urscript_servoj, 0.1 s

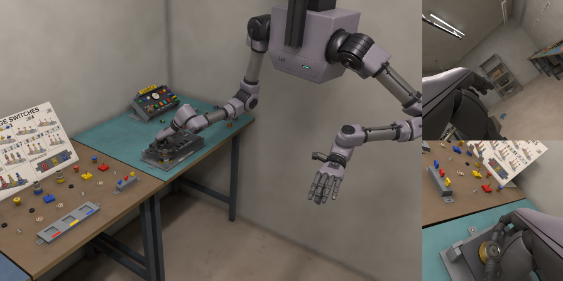R joints -3 9 91 -20 -65 55, 444 -400 59, 0 1 -100, 67 -74 -1, 16, tips 15 25 108, 23 67 110, 5 44 65, -12 41 58, -27 38 53. L joints -38 49 137 141 54 -96, 379 374 228, 60 22 -77, -72 -26 -64, 96, tips 15 12 123, 26 -105 124, 5 -106 125, -16 -106 122, -40 -102 103. Torso joints 604. Base. Camera 1256 893 981, -56 -67 -49, -77 64 1
servoj([-0.0466, 0.1538, 1.5813, -0.3562, -1.1275, 0.9676]) # right
rq_move(213) # right
set_thumb([0.015, 0.025, 0.108]) # right
set_index([0.023, 0.067, 0.110]) # right
set_middle([0.005, 0.044, 0.065]) # right
set_ring([-0.012, 0.041, 0.058]) # right
set_little([-0.027, 0.038, 0.053]) # right
servoj([-0.6653, 0.8572, 2.3838, 2.4540, 0.9338, -1.6776]) # left
rq_move(0) # left
set_thumb([0.015, 0.012, 0.123]) # left
set_index([0.026, -0.105, 0.124]) # left
set_middle([0.005, -0.106, 0.125]) # left
set_ring([-0.016, -0.106, 0.122]) # left
set_little([-0.040, -0.102, 0.103]) # left
set_torso([0.604])
set_base([0.000, 0.000, 0.0000])

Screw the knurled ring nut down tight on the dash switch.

servoj([0.0732, 0.0695, 1.4366, -0.5646, -1.3762, 1.4037]) # right
rq_move(252) # right
set_thumb([0.018, 0.041, 0.102]) # right
set_index([0.022, 0.048, 0.099]) # right
set_middle([0.005, 0.044, 0.063]) # right
set_ring([-0.011, 0.041, 0.057]) # right
set_little([-0.027, 0.039, 0.052]) # right
servoj([-0.6659, 0.8568, 2.3839, 2.4548, 0.9326, -1.6772]) # left
